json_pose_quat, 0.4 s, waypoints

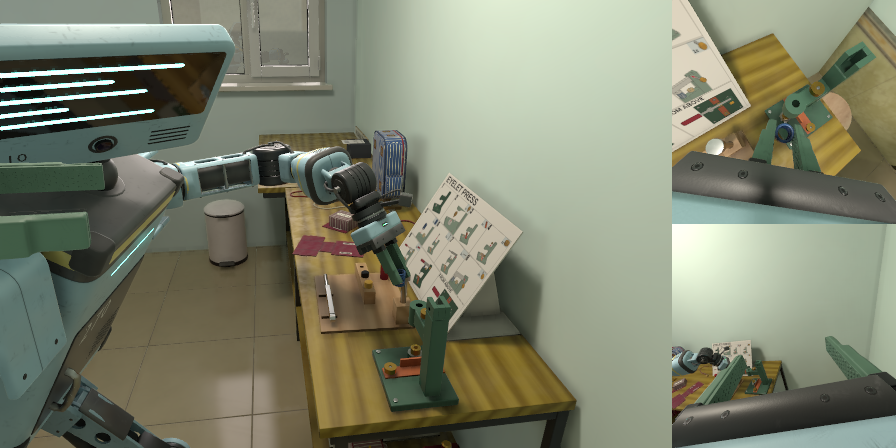R 332 -392 1317, 93 36 -7, 37 -93 2, 110. L 635 134 962, 45 -35 -82, -60 -80 1, 22. Base. Camera 512 -693 1431, -1 92 -40, 100 1 1
{"right": {"position": [0.332, -0.392, 1.317], "rotation": [0.119, -0.717, -0.145, -0.672], "gripper": 0.110}, "left": {"position": [0.635, 0.134, 0.962], "rotation": [0.101, 0.905, -0.299, 0.284], "gripper": 0.022}, "base": [0.000, 0.000, 0.000]}

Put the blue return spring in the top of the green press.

{"left": {"position": [0.654, 0.106, 0.962], "rotation": [0.126, 0.879, -0.368, 0.276], "gripper": 0.019}}
